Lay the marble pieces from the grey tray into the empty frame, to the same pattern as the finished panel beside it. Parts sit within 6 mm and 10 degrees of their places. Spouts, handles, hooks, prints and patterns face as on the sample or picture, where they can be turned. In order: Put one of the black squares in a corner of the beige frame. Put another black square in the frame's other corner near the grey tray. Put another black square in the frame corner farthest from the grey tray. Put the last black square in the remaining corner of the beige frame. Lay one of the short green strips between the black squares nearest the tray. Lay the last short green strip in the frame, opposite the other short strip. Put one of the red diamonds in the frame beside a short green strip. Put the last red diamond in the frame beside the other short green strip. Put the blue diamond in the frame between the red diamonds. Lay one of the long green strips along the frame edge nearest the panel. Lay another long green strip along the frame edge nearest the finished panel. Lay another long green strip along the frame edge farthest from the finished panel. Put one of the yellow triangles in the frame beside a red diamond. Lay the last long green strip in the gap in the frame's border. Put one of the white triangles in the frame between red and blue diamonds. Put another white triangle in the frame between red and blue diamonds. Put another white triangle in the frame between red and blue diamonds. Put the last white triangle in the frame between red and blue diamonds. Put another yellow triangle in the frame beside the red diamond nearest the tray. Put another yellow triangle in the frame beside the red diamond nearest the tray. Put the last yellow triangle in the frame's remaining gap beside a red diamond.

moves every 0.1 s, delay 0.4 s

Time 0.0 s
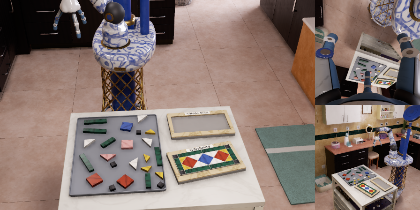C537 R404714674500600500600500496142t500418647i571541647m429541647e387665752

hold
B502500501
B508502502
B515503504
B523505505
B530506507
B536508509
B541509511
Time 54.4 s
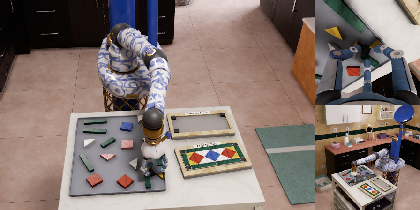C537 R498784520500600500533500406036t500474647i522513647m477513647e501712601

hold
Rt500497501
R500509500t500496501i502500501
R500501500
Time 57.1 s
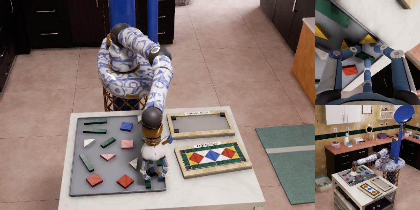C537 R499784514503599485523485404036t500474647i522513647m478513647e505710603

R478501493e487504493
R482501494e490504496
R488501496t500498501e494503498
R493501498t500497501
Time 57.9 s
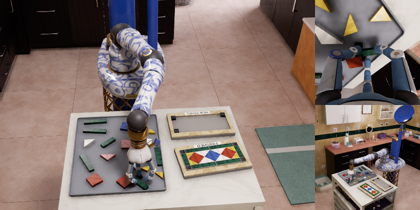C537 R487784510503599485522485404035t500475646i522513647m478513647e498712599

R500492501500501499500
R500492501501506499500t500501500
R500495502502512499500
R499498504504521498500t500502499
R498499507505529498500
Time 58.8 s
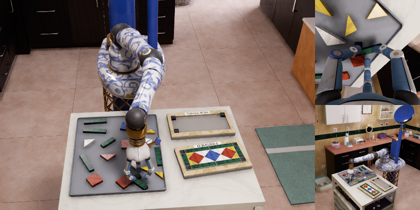C537 R485782511502599488505488401034t500474647i521512647m479512647e496710599

R499502505504520500500
R499502503502512500500
R499502501501506500500
R500502500
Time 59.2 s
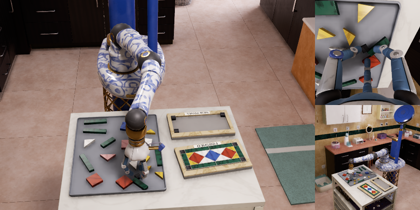C537 R484782514501600496455496411034t500475646i521512647m479512647e495713598

hold
hold
hold
hold
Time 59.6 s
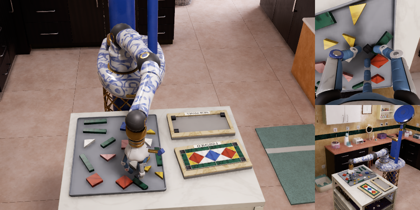C537 R484783516500600499437499423034t500475646i521512647m479512647e494714597

hold
R500506500
R499511500500501501500
R499511500
R500509501500501500500i501501501
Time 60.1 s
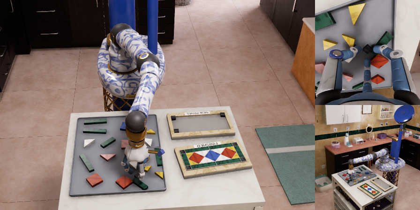C537 R484784516500600499437499423034t500475646i521512647m479512647e494714597

R500509501
Ri502502502
hold
Ri503502503
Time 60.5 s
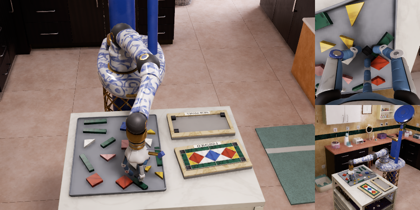C537 R484786515499600498436498423033t500475646i520511645m479512647e494715597

R499506501t500499500i504503504m499501500
R499498501i505504504
R499490501502499500500i505504505
R500488499500492500500i505504503
R500490497497483500500i501500500
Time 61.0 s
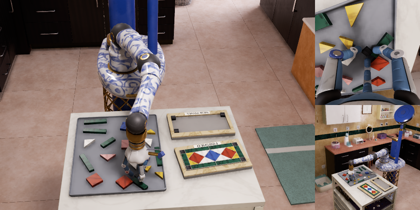C537 R484786515500600498436498423032t500475646i520511644m479512647e494715597

R501494493495471501500i498498498
R502495491493461502500e507496502
R503496490493459502500e507497505
R503498491493463503500
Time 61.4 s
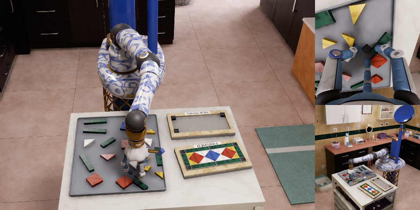C537 R484783515500600498439499421038t500474646i525515649m478513647e494713597

R501500494494473503500
R500501496496483502500
R501501498
R500501499500498500500
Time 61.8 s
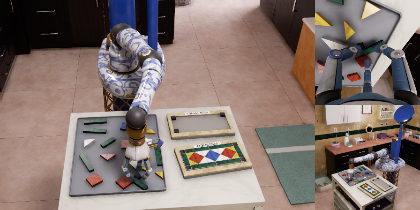C537 R485781511501599489492489401036t500474646i523513647m478513647e496711598

hold
hold
R500500500
hold
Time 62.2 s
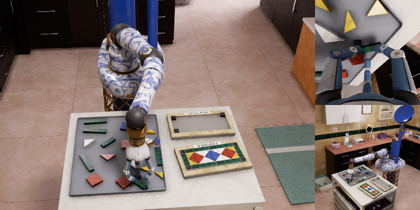C537 R485781509502599484513484402036t500474646i523513647m478513647e497710599

hold
R500505501
R499509501
R500508500
R500505500
R504503501
R509501502
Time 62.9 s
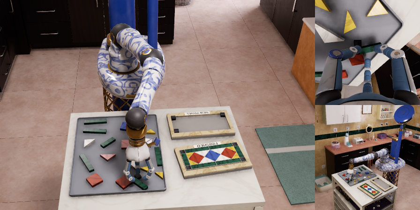C537 R485782509502599485513485402036t500474646i523513647m478513647e497710599

R516501502
R519501502t500498501
R517501502
R512501502
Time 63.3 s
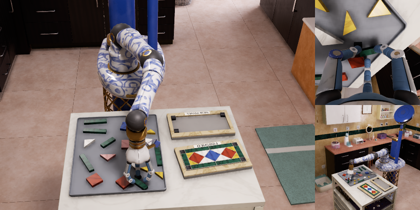C537 R485784510502599485513485402036t500475646i523513647m478513647e497712599

R507501501
Rt500497501
hold
hold
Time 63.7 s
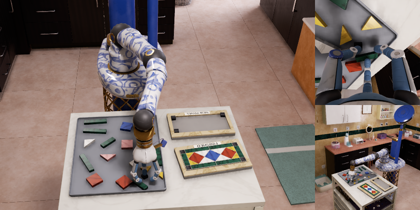C537 R491784510502599485513485402036t500475646i523513647m478513647e500712600

hold
R499496500i499500500
R499492500500501500500
R499492502501508499500t500500501e502500501
R499495504503517498500t500502500
R498499507506529497500
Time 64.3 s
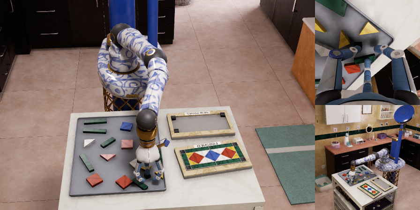C537 R494784511502599485514485402036t500475646i523513647m478513647e501712601

R497500509508539497500
R497501510508542498500
R498502509507538499500
R498502507505528500500
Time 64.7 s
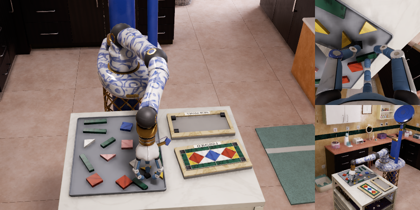C537 R494782512501599486501486401036t500473647i522513647m478513647e501711601

R499502504503517500500
R500502502501508500500
R500502500
R500502500
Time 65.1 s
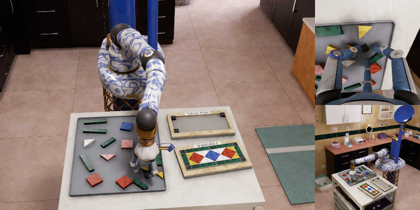C537 R493782516500600497448497415036t500474647i522513647m478513647e498713599

hold
hold
hold
hold
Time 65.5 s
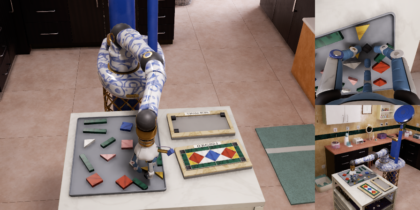C537 R492783517500600499434499425036t500474647i522513647m478513647e497714598

R501505501
R501511501500499500500
R501511501e502510499
R500507500
R500503500
hold
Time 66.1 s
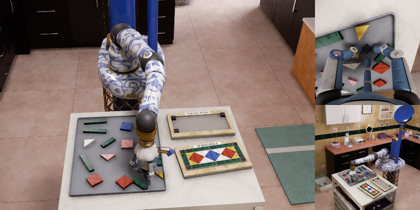C537 R493784517500600499435499424036t500474647i522513647m478513647e498714599

hold
hold
Rt500506500i496497500m505497500
hold
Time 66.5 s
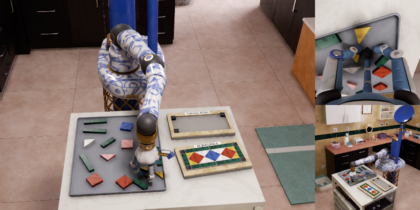C537 R493788517500600499435499424036t500474647i522513647m478513647e498717599

Rt500506500i496497500m505497500
Rt500506500i495497500m505497500
Ri495498500m505497500
Rt500502499i498499499m503498499
Rt500503498i496498498m505497497
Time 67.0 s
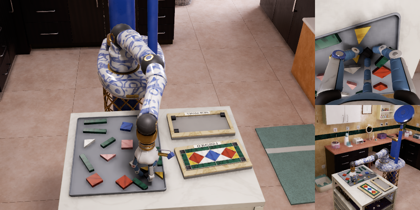C537 R493788517500600499435499424027t500479647i519511647m481511647e498717599

Ri496498497
hold
hold
hold
